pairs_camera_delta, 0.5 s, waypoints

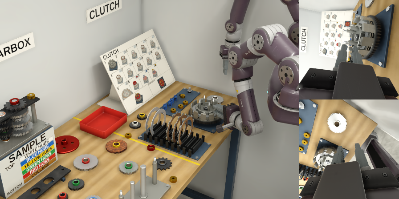R 368 -132 1925, 0 87 50, 99 -7 11, 30. L 287 42 1770, -46 -28 84, 11 93 36, 15. Base. Camera 1019, 0 -87 -50

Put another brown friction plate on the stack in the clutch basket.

R: position x=+0 y=+0 z=-1 rotation rx=+0.2 ry=+0.0 rz=+0.0 | L: position x=-62 y=-5 z=-81 rotation rx=-11.2 ry=+17.1 rz=-23.9 | base forward=+0 left=+0 turn_left=+0.0
